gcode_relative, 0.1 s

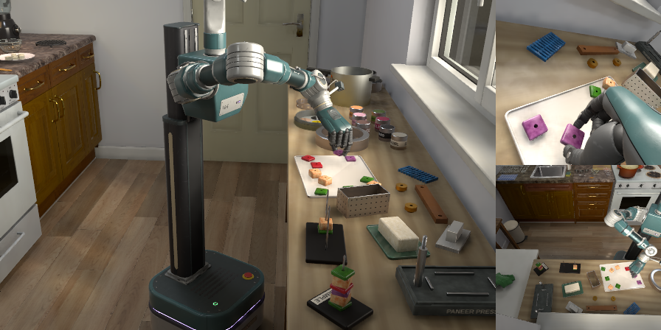R 520 23 911, 4 10 -99, 95 -32 0, 14, tips 15 26 124, 15 65 125, 7 44 64, -10 41 57, -22 41 52. Base. Camera 1142 -1424 1500, -51 77 -38, 83 56 1

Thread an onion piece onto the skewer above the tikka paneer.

G91 G1 X3.4 Y-9.1 Z16.6 A0.0 B0.0 C-1.6 S0.0
